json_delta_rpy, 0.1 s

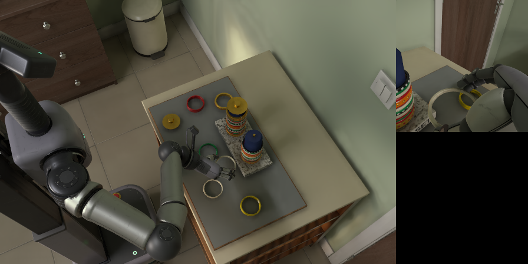R 500 -181 943, 64 17 -75, 32 -94 7, 62, tips 13 2 105, 20 75 105, 5 78 105, -8 34 50. Base. Camera 272 -633 2117, 15 45 -88, 92 -39 -5

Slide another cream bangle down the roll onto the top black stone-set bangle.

{"arm": {"position": {"x": 13.9, "y": 4.2, "z": 15.6}, "rotation": {"roll": -0.1, "pitch": 0.0, "yaw": 2.0}, "grip": 0.59}}
